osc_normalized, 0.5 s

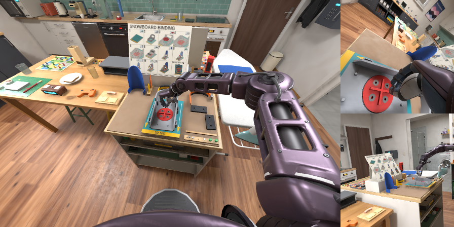R 565 27 119, -1 -1 -100, 53 85 -1, 3, tips 14 30 104, 20 47 106, 5 45 105, -8 34 52, -18 34 47. Base. Head 0 50. Camera 129 -1 571, 64 0 -77, 0 -100 0

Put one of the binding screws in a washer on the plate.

[0.120, 0.115, -0.189, -0.002, 0.000, -0.030, 0.99, -0.007, -0.003, 0.002, -0.002, -0.008, -0.007, 0.000, 0.007, 0.000, 0.000, 0.000, 0.000, 0.000, 0.000, 0.000, 0.000, 0.000, 0.000, 0.000, 0.000]
